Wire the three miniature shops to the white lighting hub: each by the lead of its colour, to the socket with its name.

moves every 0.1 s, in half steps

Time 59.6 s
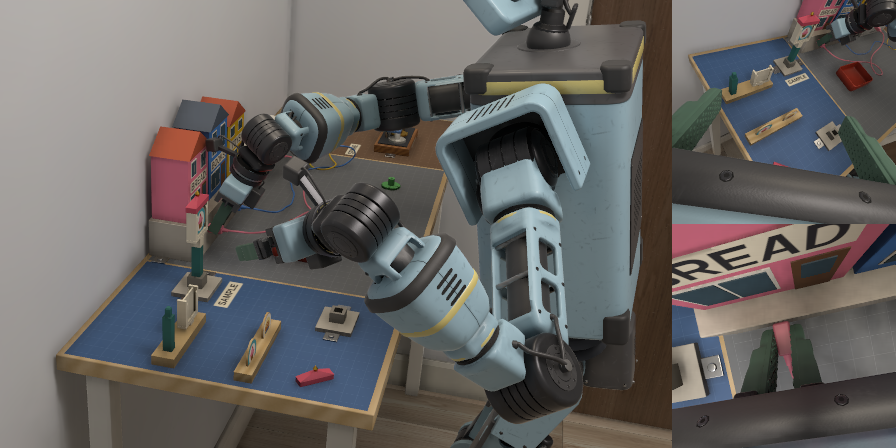C526 R455701648458590509521500598013e537647692 L489644531454549574581488557110e571668491

R462500511501500509500
R459500510
R462500511
R476502507500500507500
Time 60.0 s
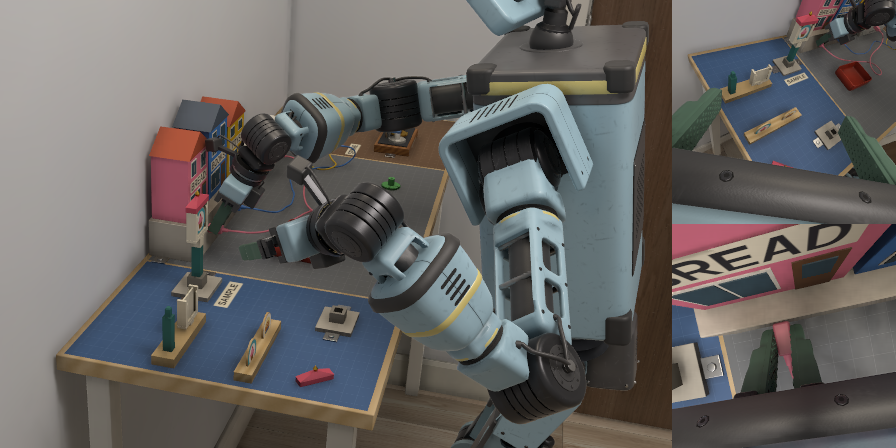C526 R455701648458590510521499598013e537647691 L490644531454549574581489557110e571668491

R490502503499500503500
R492502502
R492502502
hold
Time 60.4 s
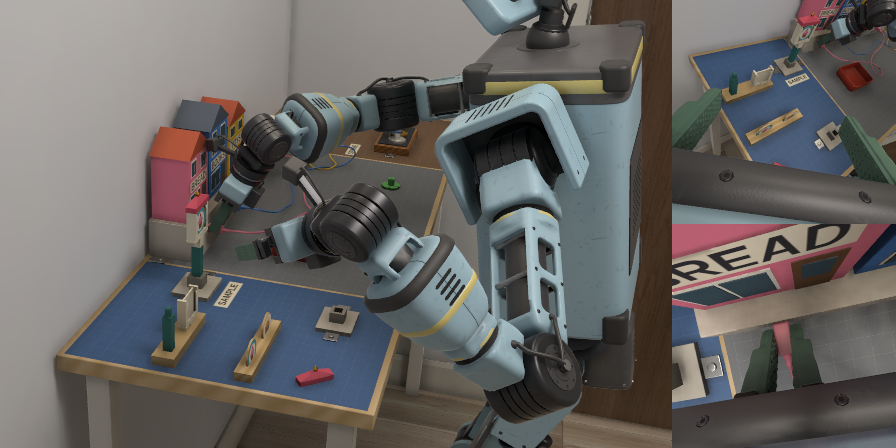C526 R455701648458590509521500598013e537647693 L489644531454549574581488557110e571668491

hold
R492502502499500503514
hold
hold
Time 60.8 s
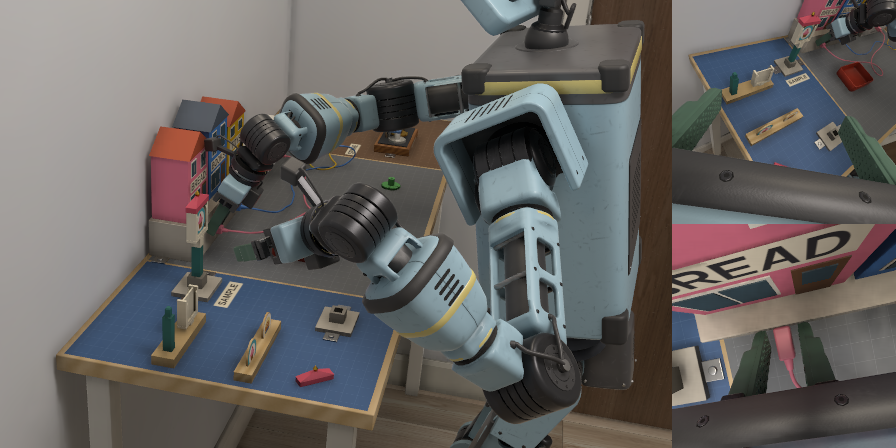C526 R454701648457590509521500598027e537648693 L488644531455549574581488557110e571668491

hold
R500498500
R507482503
R515462510500502500500e499478526
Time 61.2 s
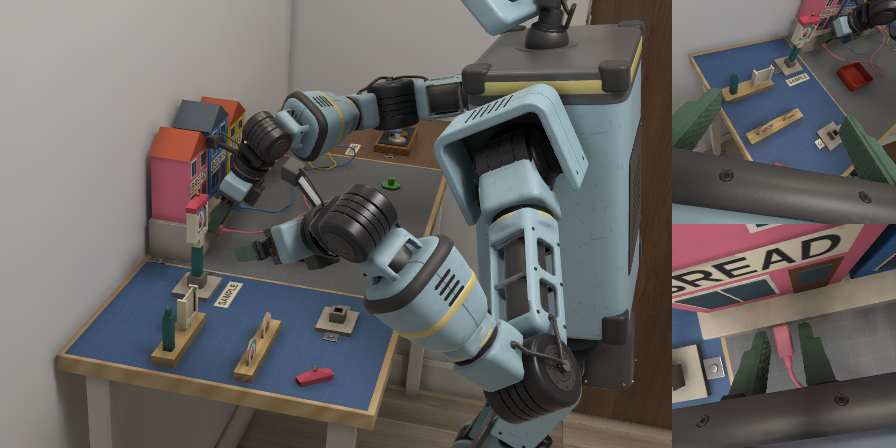C526 R455699649457590509521500598027e537647694 L488644531455549574581488557110e571668491

R524444528500506500500
R533436548500512500500
R539438570500518500500
R541444585500522500500
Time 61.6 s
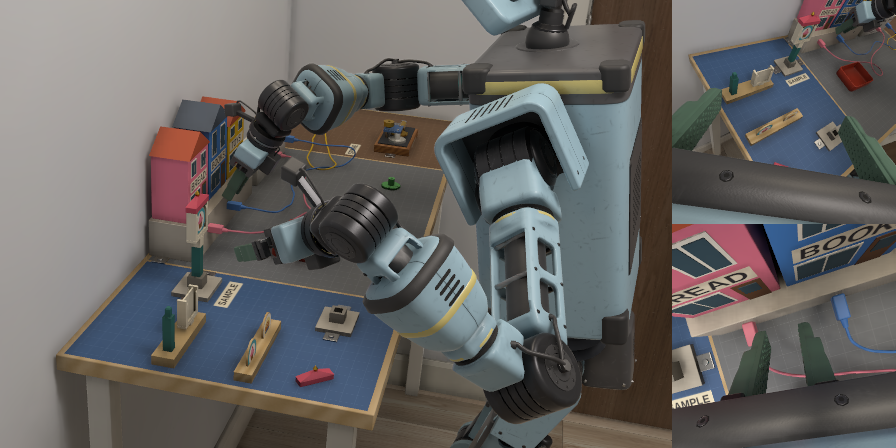C526 R462686661457589514531500595027e539642706 L488644531455549574581488557110e571668491

R542454594500526500500e527480577
R541460599500526500500e532480577
R540468602500526500500e536486572
R542474605500526500500e541492569
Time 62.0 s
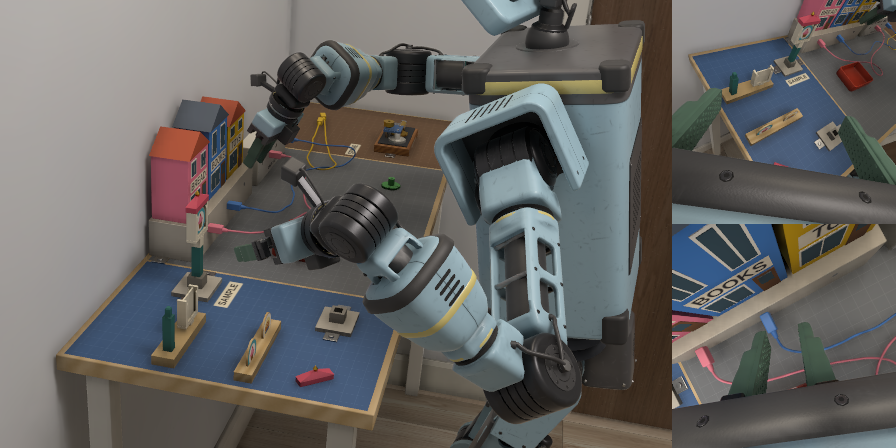C526 R471678682460589522549500587027e546638723 L488644531455549574581488557110e571668491

R542478605500526500500e544492567
R542484605500526500500e547494563
R541492604502526499500e548498557
R542496605503526501500e551498554
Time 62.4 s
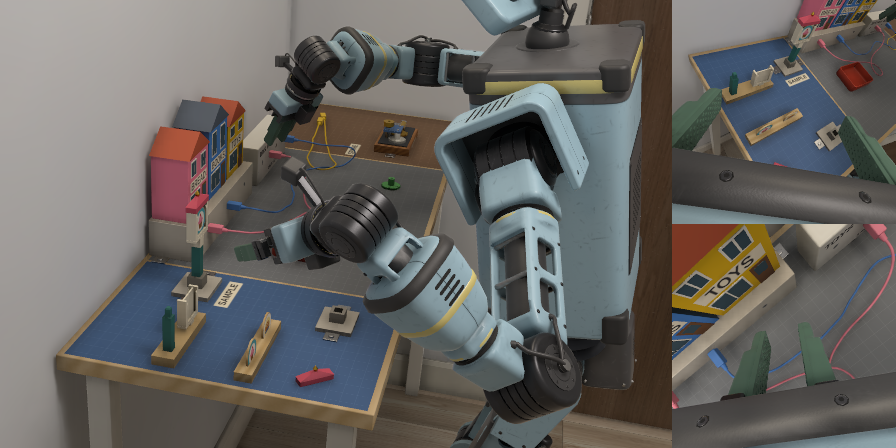C526 R480675705465589530565500576027e556637737 L488644531455549574581488557110e571668491

R542504605501526502500e554502552
R541510604500524500500e556504548
R537518594502520499500e552506541
R532520581502516499500e548506534
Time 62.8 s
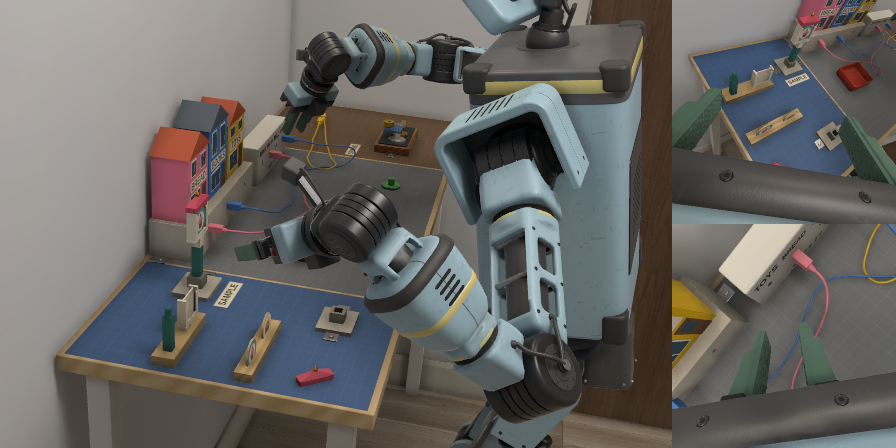C526 R487677724469588535576500566027e568638747 L488644531455549574581488557110e571668491

R525518557
R515512537500504500500
R507510516
hold
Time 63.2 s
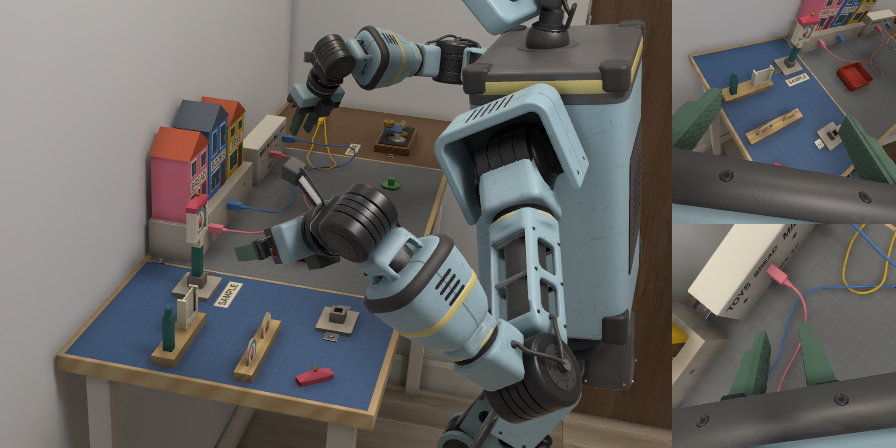C526 R491680733471589536578500562027e574639751 L488644531455549574581488557110e571668491

hold
hold
B501496501
B502491504
B503485508
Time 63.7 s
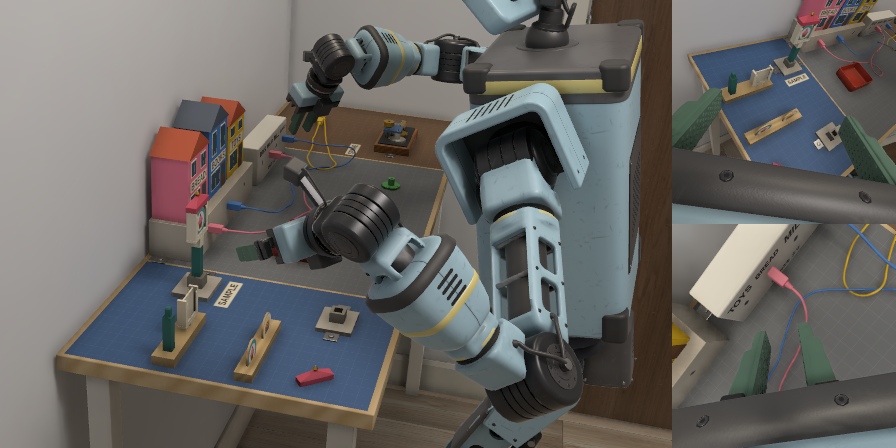C526 R491680734471588537578500563027e574639752 L489644532454549574581488558110e572668492

B505479512
B507475514
B508471516
B508468517
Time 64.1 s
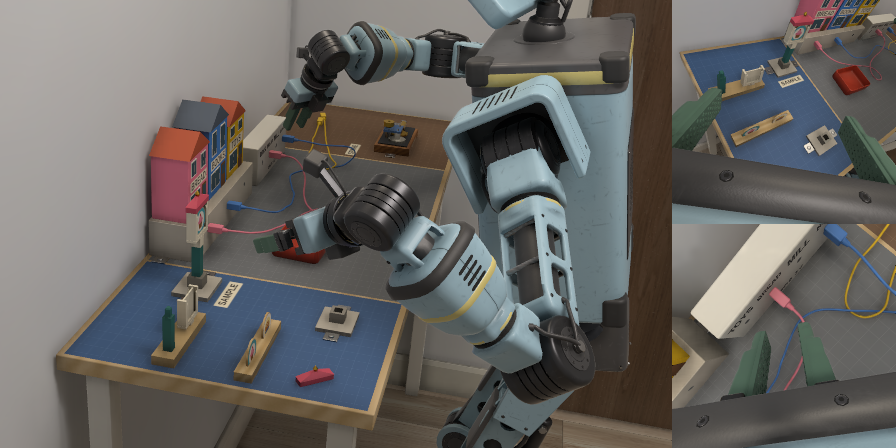C526 R487680741469588535575500566027e569639762 L495644540451549572578488561110e578668502

B508465518
B509465518
R501500502 B509466518
B508468518
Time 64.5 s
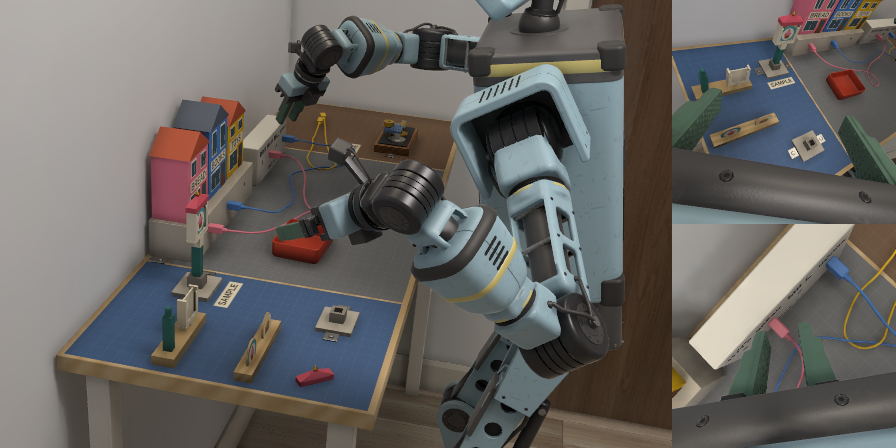C526 R482680751467589533571500570027e563639776 L501644550447549569574488566110e586668517

B507470517
B507473515
B506478512
B504483509
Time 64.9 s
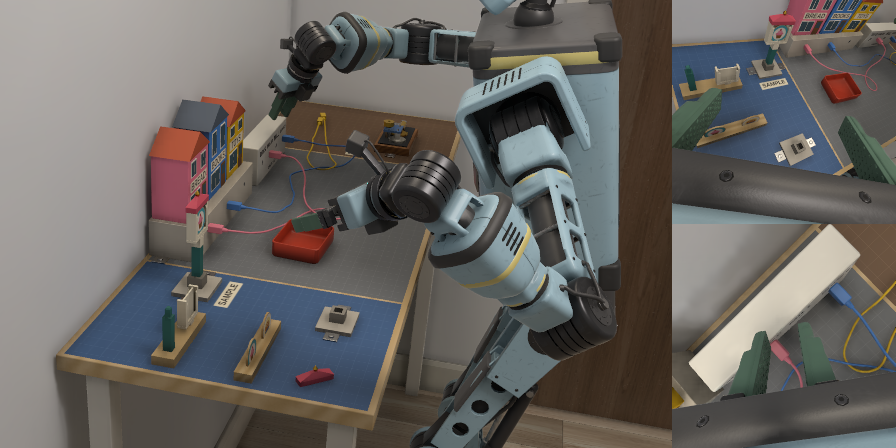C526 R478680758466589532568500573027e558639786 L505644557444549567572488569110e592668528

B502489506
B501495503
hold
hold
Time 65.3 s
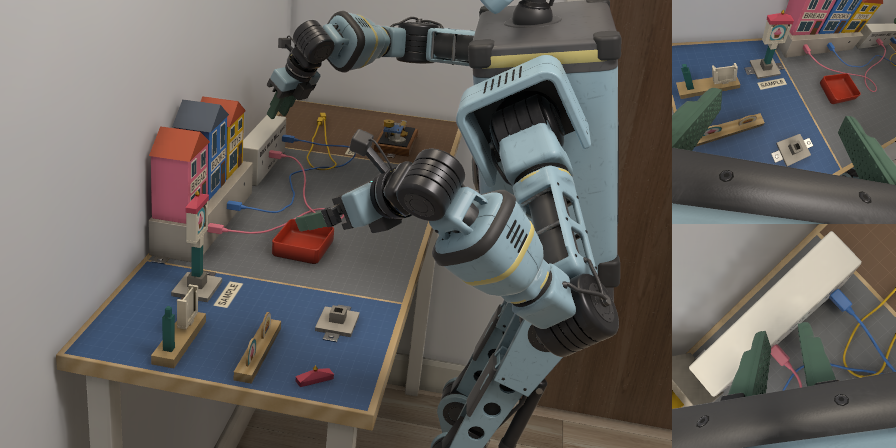C526 R477680758466588532568500574027e556639789 L506644558443549566571488569110e594668531

hold
hold
hold
R504492516
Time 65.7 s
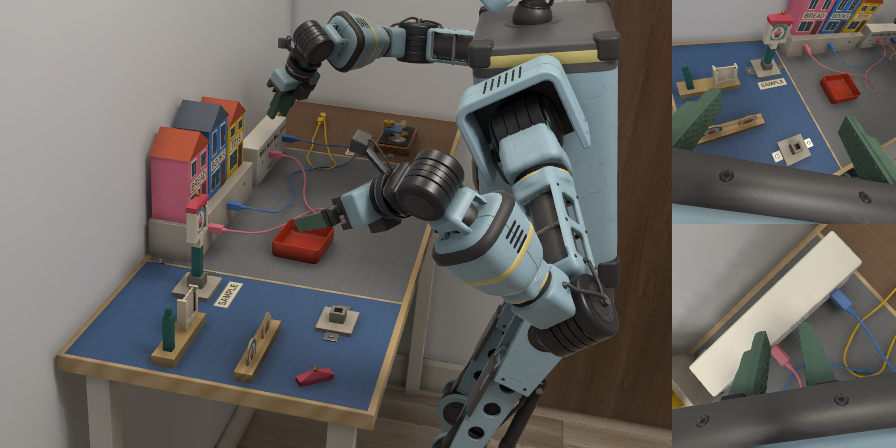C526 R477680758466589532567500574027e556639789 L506644558443549566571488569110e594668531

R510486535500502500500
R516480556500508500500
R523482575500514500500
R527484588500518500500
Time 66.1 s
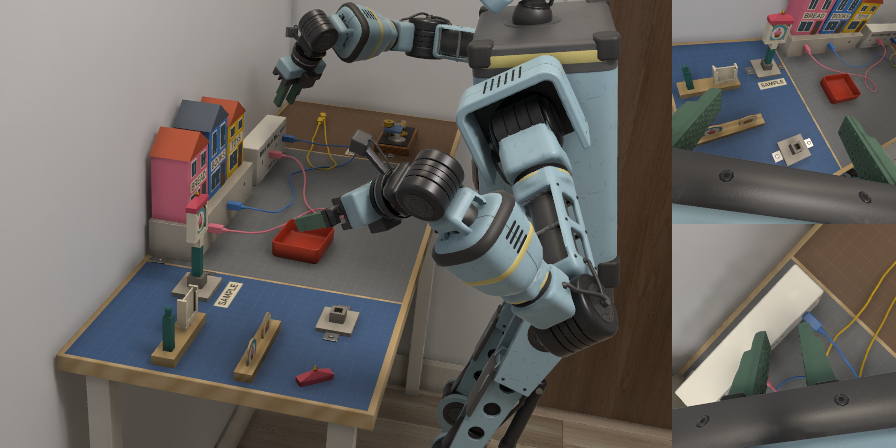C526 R481676772468588534573500569027e562637794 L506644558443549566571488569110e594668531

R530488596500520500500
R531494600500522500500e546486529
R531500600500524500500
R531502600500524500500
